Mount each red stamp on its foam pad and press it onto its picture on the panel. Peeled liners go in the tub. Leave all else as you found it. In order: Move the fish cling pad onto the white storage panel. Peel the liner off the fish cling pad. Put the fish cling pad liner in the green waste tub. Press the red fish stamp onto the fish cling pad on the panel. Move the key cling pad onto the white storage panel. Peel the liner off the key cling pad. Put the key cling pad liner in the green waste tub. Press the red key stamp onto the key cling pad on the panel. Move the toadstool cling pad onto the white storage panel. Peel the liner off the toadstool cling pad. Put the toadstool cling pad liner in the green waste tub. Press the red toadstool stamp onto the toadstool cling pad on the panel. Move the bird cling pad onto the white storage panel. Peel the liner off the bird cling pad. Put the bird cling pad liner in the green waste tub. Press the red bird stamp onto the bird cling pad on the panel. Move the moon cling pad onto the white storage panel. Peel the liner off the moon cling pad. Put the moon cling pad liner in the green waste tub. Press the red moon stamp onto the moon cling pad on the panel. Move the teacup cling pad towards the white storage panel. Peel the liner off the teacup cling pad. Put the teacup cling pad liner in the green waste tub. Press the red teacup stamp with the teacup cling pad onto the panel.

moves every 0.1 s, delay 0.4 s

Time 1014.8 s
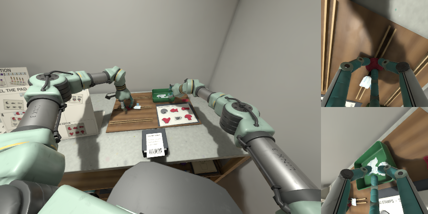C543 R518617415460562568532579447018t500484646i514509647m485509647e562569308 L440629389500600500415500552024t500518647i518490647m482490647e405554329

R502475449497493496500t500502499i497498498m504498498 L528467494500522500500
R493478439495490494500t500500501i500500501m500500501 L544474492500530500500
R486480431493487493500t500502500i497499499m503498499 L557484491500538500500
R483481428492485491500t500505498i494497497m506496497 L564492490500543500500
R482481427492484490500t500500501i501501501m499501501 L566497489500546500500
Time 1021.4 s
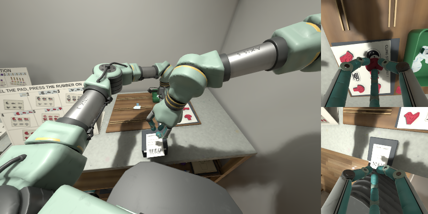C543 R496587311468594508591533476012t500486647i512507647m488507647e580509291 L505620384500600500442500581024t500518647i518489647m482490647e451550340

hold
hold
L497503497t500493497i491505496
L494507496
L489512495
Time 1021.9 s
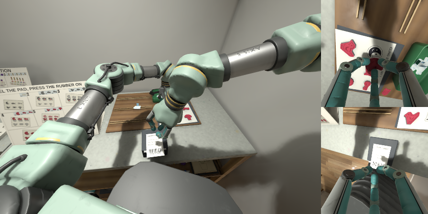C543 R496587311468594508591533476012t500486647i512507647m488507647e580509291 L507619383499600500421499561024t500518647i518490647m482490647e452550340

L487514495
L489515495
L492515496
L496513497
L498511498
L500508498
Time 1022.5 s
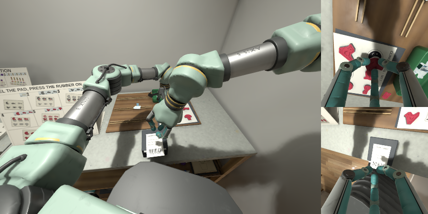C543 R496587311468594508591533476012t500486647i512507647m488507647e580509291 L504623383499600500421499561024t500518647i518490647m482490647e449552340

L500506498
L500505499
L500505498
Lt500492497i489506495m509505496
Lt500491496m511505495
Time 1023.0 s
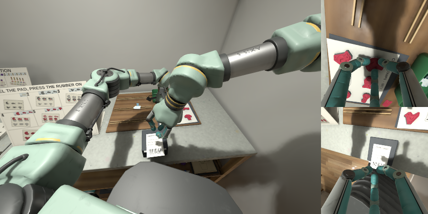C543 R496587311468594508591533476012t500486647i512507647m488507647e580509291 L502629382499600500421499561024t500518647i518490647m482490647e447555340

L500505499t500490496i487507494m512506495
hold
hold
hold
L500499499500500500500
hold
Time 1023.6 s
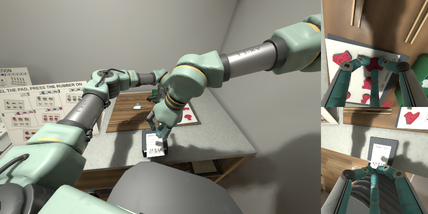C542 R496587311468594508591533476012t500486647i512507647m488507647e580510291 L503629382500600501421500561024t500519647i518490647m482490647e447556341

hold
hold
L500498498
hold
hold
hold
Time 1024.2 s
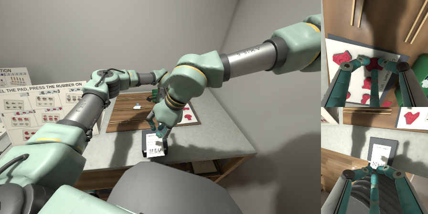C543 R496587311468594508591533476012t500486647i512507647m488507647e580510291 L502629382500600500421500561024t500518647i518490647m482490647e447556340

L500499499t500491496i488507494
L501502499t500495497i492505496m508504496
L501505498t500502499i499501498m501500498
Lt500506500i503498500m497498500
Lt500506500m496497500
Lt500506501i503497501
Lt500506502i503497501m497497501
Lt500506502i503497500m499499500
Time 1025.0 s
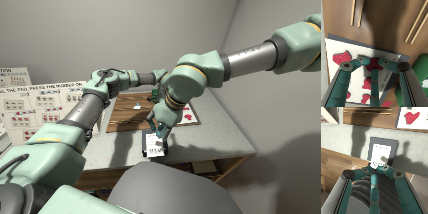C542 R496587311468594508591533476012t500486647i512507647m488507647e580509291 L503629382500600501421500561024t500519646i518490646m482491646e447556341

L499502499t500507502i502498500
Lt500508503i500499500
L499501500i499501500
L499497500t500508503
L499494499
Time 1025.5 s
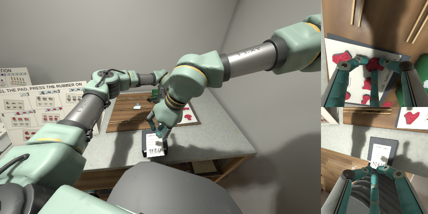C542 R496587311468594508591533476012t500486647i512507647m488507647e580509291 L503630382500600501421499561032t500521645i522487647m478487647e447556341

L500489498t500499500i498501500m501501500
L500486498t500492498i494504498m505503498
L500481498t500489496i491505496m508505496
L497475500t500494499i497502500m502501500
L489469503500499500500t500496501i499501502m506503502
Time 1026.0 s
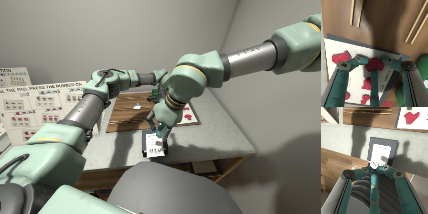C543 R496587311468594508591533476012t500486647i512507647m488507647e580509290 L502629382500600500421500561037t500529648i522487647m479487646e447556340

L477467507500498500500i500500503
L459474512500496500500t500496501i497502501m502501501
L444484517500495500500t500495500i496502500m502502500
L434495520500493500500t500496499i495503498m504503498
L432500522500492500500t500499500i499501500m500501500
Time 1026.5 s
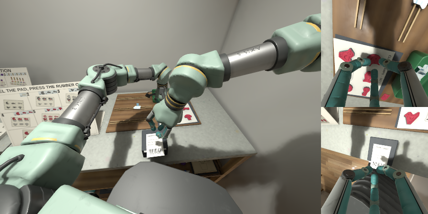C543 R496587311468594508591533476012t500486647i512507647m488507647e580509291 L501621383500600501421500561022t500520647i516491646m484491646e445551340

L438505520500493500500t500496498i495503498m505503498
L447507517500494500500t500499500i500500501m499499501
L459508512
L470506508500497501500
L483504504i501499500
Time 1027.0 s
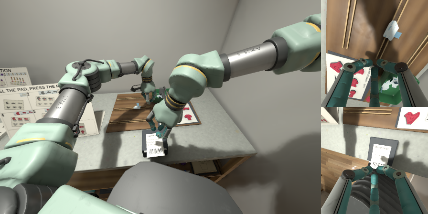C543 R496587311468594508591533476012t500486647i512507647m488507647e580509291 L478616391500600500416500554012t500515647i512493646m488494646e432547338

hold
hold
hold
hold
hold
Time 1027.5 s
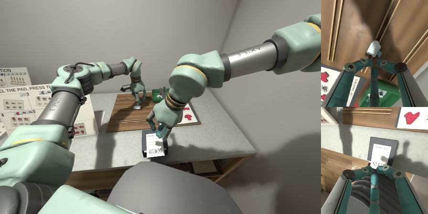C543 R497587311468594508591533476012t500486647i512507647m488507647e580509290 L463619396500600500413500550012t500514646i512493647m488493647e424550337

hold
L501498498
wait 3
L497500500
L492503502
L489508504500499500500
L488512504500498499500
L492515503
L496515501
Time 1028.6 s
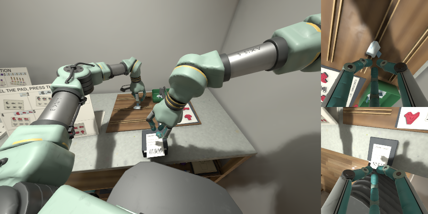C543 R496587311468594508591533476012t500486647i512507647m488507647e580509291 L462620396500600500413500550012t500514646i512493647m488493647e424550337

L499513499
L501509498
L501505498
hold
hold
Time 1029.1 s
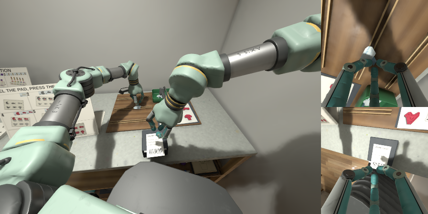C543 R497587311468594508591533476012t500486647i512507647m488507647e580509290 L459625398501600500412501548012t500514646i512493647m488493647e424554337

Lt500496500i497502500m504502500
Lt500495500i496502500m505503500
Li496503500
Lt500495500i496503500m505503500
Lt500495500i499500500m501501500
Lt500496498i494503496m507503496
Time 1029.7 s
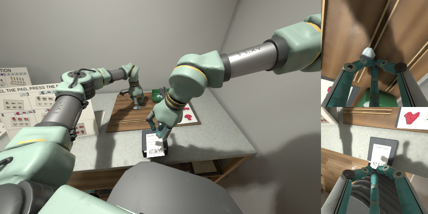C543 R497587311468594508591533476012t500486647i512507647m488507647e580509290 L459628398501600500412501548011t500513646i512493647m488493647e424555337

Lt500488493i483510488m517510488
Lt500482487i473515479m526515479
Lt500480486i472515478m527515477
Li474515479
hold
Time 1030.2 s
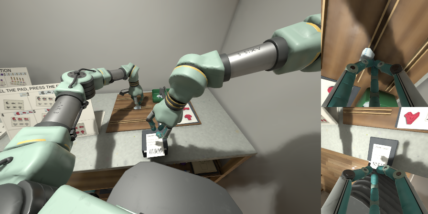C543 R497587311468594508591533476012t500486647i512507647m488507647e580509290 L459628398501600500412501548002t500507647i509495647m492496647e424555337

L500500499
hold
hold
L501492498501501501500
L502485497501503501500
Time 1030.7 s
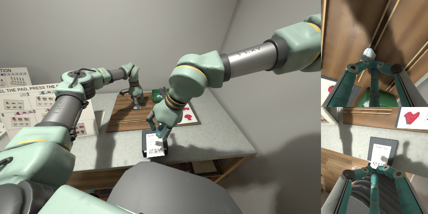C543 R496587311468594508591533476012t500486647i512507647m488507647e580509291 L459627398501600500412501548000t500506645i507496645m494497646e424555337

L505480494502511502500
L508481490502520503500
L512485485502531506500i474514479
L515491481502539508500
L517495480501544509500
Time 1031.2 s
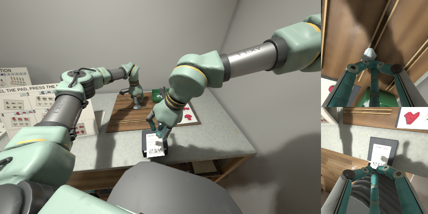C543 R496587311468594508591533476012t500486647i512507647m488507647e580509291 L459626397500600500413500549000t500505645i507496645m494497645e424554337

L517498480501546509500
L517498481500547510500
L516499482499547511500
L516498482498547512500
L515498482497546512500
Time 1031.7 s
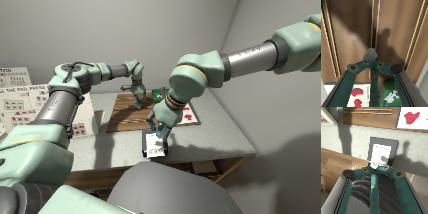C543 R497587311468594508591533476012t500486647i512507647m488507647e580509291 L463621392493600504441492580000t500505645i507496645m495497645e423548336

L515498482496546513500
L515499482495546513500
L516500482494546514500
L516501482494545515500
L516504482493543515500
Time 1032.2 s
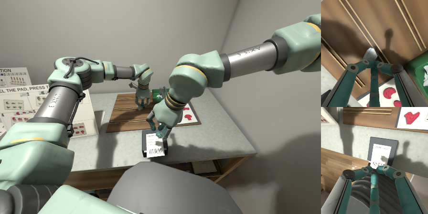C543 R496587311468594508591533476012t500486647i512507647m488507647e580509291 L469621385483598511506490599000t500505645i507496645m495497645e426543337

L515509483493541515500
L511514486493535513500
L508518490494528510500
L504519494496517506500
L502517497
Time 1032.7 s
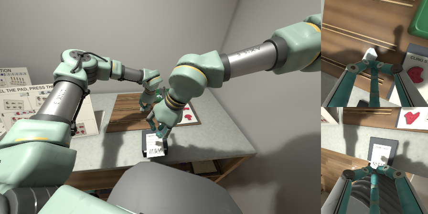C543 R496587311468594508591533476012t500486647i512507647m488507647e580509291 L475622379473594518566504575000t500505645i507496645m495497645e434538337

L500511499
L500505499t500486491i480511486m520512485
Lt500495497i493504496m507504496
Lt500501500i501500500m499500500
Lt500502500i502499500m498499500
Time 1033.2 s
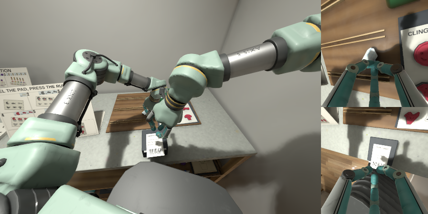C543 R496587311468594508591533476012t500486647i512507647m488507647e580509291 L478629375468592522587520545000t500505645i507496645m495497645e440540338

Lt500503500i502498500m498498500
Lt500504499i502498499m497498499
Lt500512500i511493500m489494500
Lt500519501i516490500m483490500
Lt500517501i514492501m485491501
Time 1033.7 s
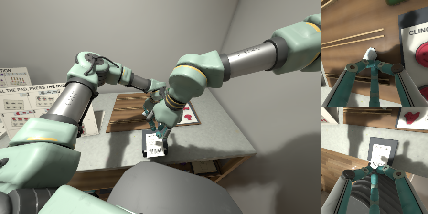C543 R496587311468594508591533476012t500486647i512507647m488507647e580509291 L478630375468592522587520545002t500508646i509496646m493496646e441541339

Lt500511501m490494501
Lt500507501
Lm497499501
Lt500505501
Lm497499501
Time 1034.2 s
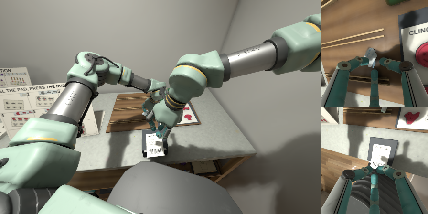C543 R496587311468594508591533476012t500486647i512507647m488507647e580509291 L478630375468592522587520546034t500524645i522487646m479488646e441541339

Lt500504502
Lt500504502m497499501
R500499500 L500499498m496499501
R500503507501501501500 L502495497
R499509516502502502500 L503490497t500504501m497499500
R498516527504504505500 L503486498497501496500
R497521536505506507500 L499484500493501491500t500499499m500499500
R496526545507509511500 L493487503488502483500t500497499m502500500
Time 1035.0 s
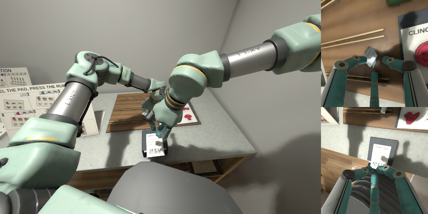C543 R496587312468594508591533476012t500486647i512507647m488507647e580509291 L478630376468592522587519546043t500530647i525486646m474485647e440541339

R495530552509511514500 L487492507485503479500
R494533556511513516500 L485497509485503478500
R495535558512514518500 L485499509487503481500m501501500
R495535559513515518500 L491499506492502487500
R495536559513515519500
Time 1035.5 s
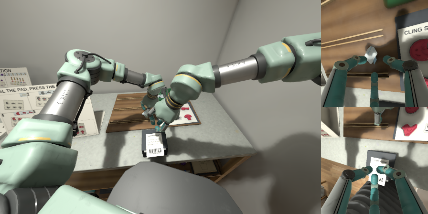C543 R495595325461590516586543472012t500486647i512507647m488507647e580516295 L478625375479597515589513543045t500531647i525486646m473484647e435539338

R493536556512514517500 L500499499
R491537551511512516500
R488535543509510512500
R486532534507508509500
R486526524504505506500
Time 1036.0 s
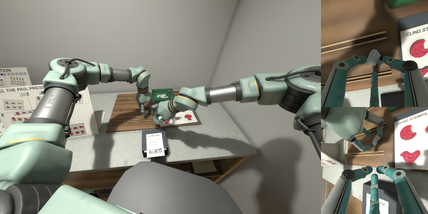C543 R492609350446574539566567465012t500486647i512507647m488507647e584537301 L474625378500600501592500539044t500530647i525486646m474485647e422544335

R488520516503503504500e484528503
R492512509e487513503
Re492506502
hold
hold
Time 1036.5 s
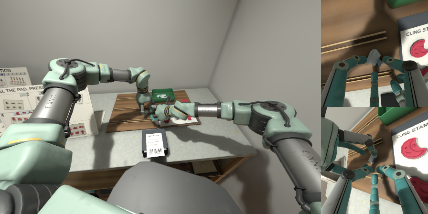C543 R487623367441562552551579465012t500486647i512507647m488507647e581564304 L474626378500600501592500539044t500530647i525486646m474485647e421545335

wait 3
R501498498
hold
hold
L501503499500497500500t500497499i497501499m503502499
L501508499500495500500t500494498i493504498m508505497
L501512499500494500500t500498499i498501499m503502499
L500513498500495500500t500496499i495503498m506503498
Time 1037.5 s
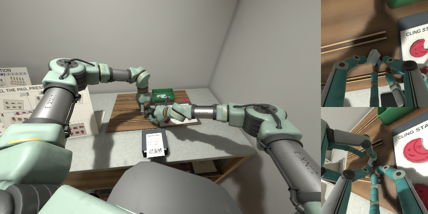C543 R485625369441560554550580466012t500486647i512507647m488507647e579567305 L474625378500600501592500539044t500530647i525486646m474485647e422544335

L500511498t500502502i503498502m496498502
L500508498
L500504499t500503501i504498502
hold
Lm499499500
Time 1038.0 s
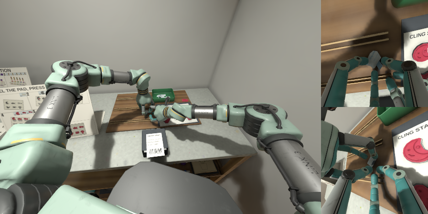C543 R485625369441560554550580466012t500486647i512507647m488507647e579567305 L474629378500600501590500544034t500526645i521488645m479488645e422547336

Lt500495500i495503500m504502500
Lt500490500
Lt500495500
Lt500499499i498501499m501501499
Lt500497498i493504497m507504497
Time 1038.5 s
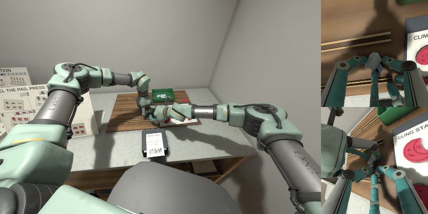C543 R485625369441560554550580466012t500486647i512507647m488507647e579567305 L474631378500600501589500545040t500528647i524486647m476487646e422548336

Lt500496498i492505496
Lt500495499i492505497m508504498
Lt500496498i492505497m508503497
Lt500495498i491505496m509504496
Lt500494498i490506496m510505496
Lt500493497i489506495m511505495
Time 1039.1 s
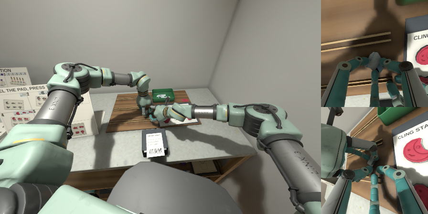C543 R485625369441560554550580466012t500486647i512507647m488507647e579567305 L474631378500600501589500545029t500521646i520489646m480489646e422548336

Lt500492497i488507495m512506495
Lt500491496i486507494m513506494
Li485508493m514507494
hold
hold
hold
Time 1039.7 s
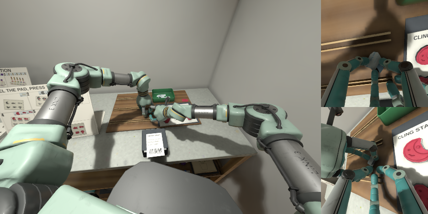C543 R485625369441560554550580466012t500486647i512507647m488507647e579567305 L474631378500600501589500545028t500521646i520489646m480490646e422548336

hold
hold
hold
hold
hold
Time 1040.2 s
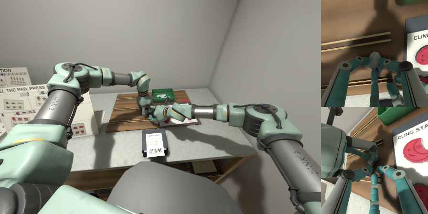C543 R485625369441560554550580466012t500486647i512507647m488507647e579567305 L474631378500600501589500545027t500521645i520490646m481490646e422548336

hold
hold
hold
hold
hold
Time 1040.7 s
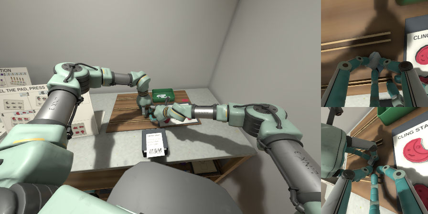C543 R485625369441560554550580466012t500486647i512507647m488507647e579567305 L474631378500600501589500545028t500521646i520490646m481490646e422548336

hold
hold
hold
hold
hold
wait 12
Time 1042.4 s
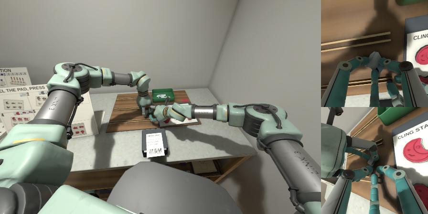C543 R485625369441560554550580466012t500486647i512507647m488507647e579567305 L474631378500600501589500545028t500522646i520490646m481490646e422548336

hold
hold
hold
hold
hold
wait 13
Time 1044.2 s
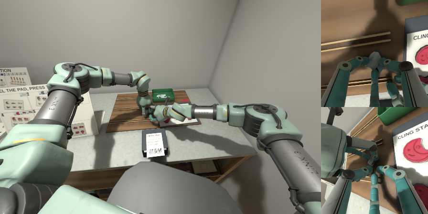C543 R485625369441560554550580466012t500486647i512507647m488507647e579567305 L474631378500600501589500545028t500522646i520490646m481490646e422548336

hold
hold
R497501503499496500500
R493503508498493501500
R490505512498492501500
R489506512
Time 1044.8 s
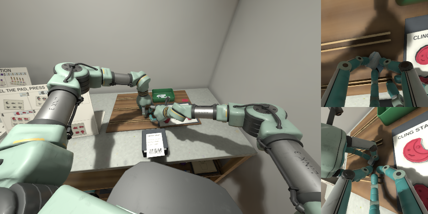C543 R485625369441560554550580466012t500486647i512507647m488507647e579567305 L474631378500600501589500545028t500522646i520490646m481490646e422548336

R491506509
R493506506t500505500i496498500m504497500
R495504503i496497500m505497500
R496502501t500505500i495497500
R497502499t500503500i495497500m506497500
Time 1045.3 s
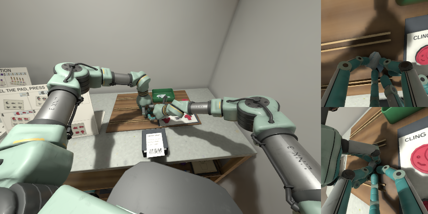C543 R482628373436561548552579468012t500486647i512507647m488507647e572562307 L474631378500600501589500545028t500521646i520490646m481490646e422548336

R498502498t500500499i495497500
R498502498t500509495i489494493m511494493 L501501498
Rt500518490i479488484m520488484
Rt500525485i472484475m528484474
Rt500524485
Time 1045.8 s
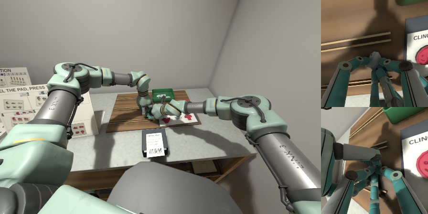C543 R480629375436561548552579468002t500490647i508505648m493504648e567562308 L474631378500600501589500545027t500521646i519490646m481490646e422548336

hold
R499500497
R499499498t500516490i475484478m525485478
R499498498t500516489i474484477m526485477
R499497498
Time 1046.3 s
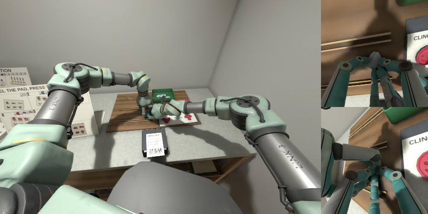C543 R480629375437561548552579468000t500493645i508505647m493505647e567562308 L474631379500600501589500545028t500521646i520490646m481489646e422548336

R499496498
hold
Rm527483476
hold
hold
hold
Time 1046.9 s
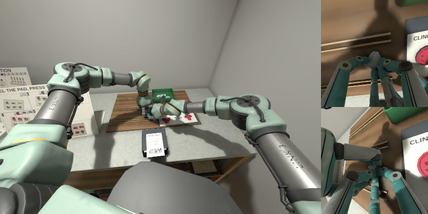C543 R480629375436561547552579468000t500497643i505505646m495505646e567562308 L474631379500600501589500545028t500521646i521490646m482489646e422548336

hold
hold
hold
hold
hold
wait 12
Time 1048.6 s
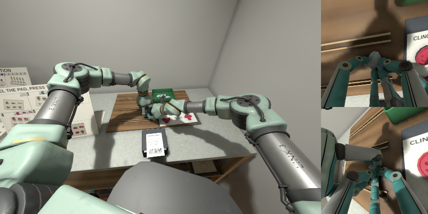C543 R480629375437561547552579468000t500497643i505505646m495505647e567561308 L474631378500600501589500545028t500522646i521490647m482489646e422548336

hold
hold
hold
hold
hold
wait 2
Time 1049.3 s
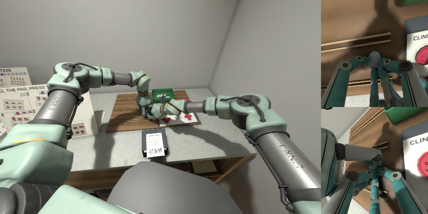C543 R480629375437561547552579468000t500497643i505505646m495505647e567561308 L474631378500600501589500545028t500522646i521490647m482489646e422548336

hold
hold
hold
hold
hold
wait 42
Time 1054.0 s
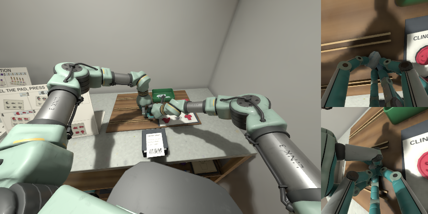C543 R480629375437561547552579468000t500497643i505505646m495505647e567561308 L474631378500600501589500545028t500522646i521490647m482489646e422548336

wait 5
R500497497t500514491i476484479m525484478
R501496496t500506496i486490488m514490488
R503497494t500494502i500498498m500498498
R505497493501502500500t500489503i507502500m494502500
R505498493501503500500
R503499495t500494502m495503501
Ri502501501
hold
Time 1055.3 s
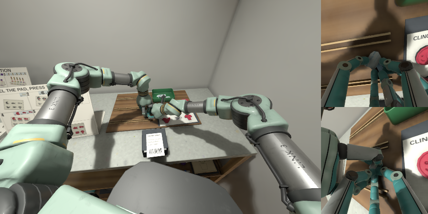C543 R480628375436561548552579468000t500494644i507505646m494504646e568561308 L474631378500600501589500545028t500522646i521490647m482489646e422548336

hold
hold
hold
hold
hold
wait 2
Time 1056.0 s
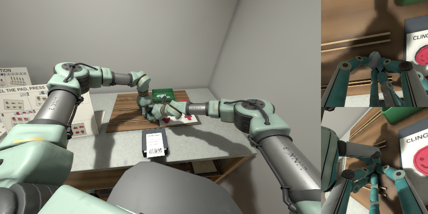C543 R481628374438561550551579467012t500486646i512507647m488507647e571565307 L474631378500600501589500545028t500522646i521490646m482489646e422548336

hold
hold
hold
hold
hold
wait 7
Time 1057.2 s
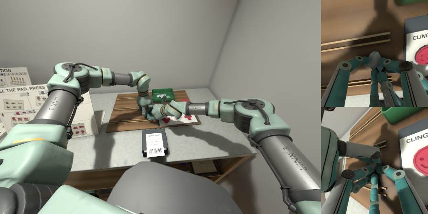C543 R481628374438561550551579467012t500486646i512507647m488507647e571565307 L474631378500600501589500545028t500522646i521489646m482489646e422548336

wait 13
R499501498
R498503500501501499500
R496504501
R496504501
R497503500
